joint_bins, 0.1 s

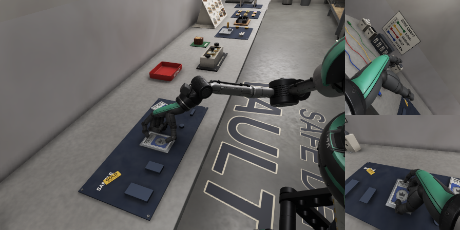R joints 41 37 -37 107 47 -57 55, 560 -52 19, 0 62 -79, 100 1 1, 38, tips 16 10 113, 16 83 114, 6 44 74, -10 40 66, -21 39 60. L joints -2 23 73 131 91 -73 62, 352 457 286, 71 -71 -1, -71 -71 3, 96, tips 15 12 123, 21 -106 124, 4 -106 125, -13 -107 122, -28 -104 102. Torso joints 216. Base. Camera 273 426 523, 35 -73 -59, -92 -40 -5

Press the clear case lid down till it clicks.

129 128 129 129 129 126 128 100 128 128 128 128 128 128 128 128 128 128 128 128 128 128 128 128 128 128 128 128 128 128 255 128 128 128 128 128 128 128 128 128 128 128 128 128 128 128 128 128 128 128
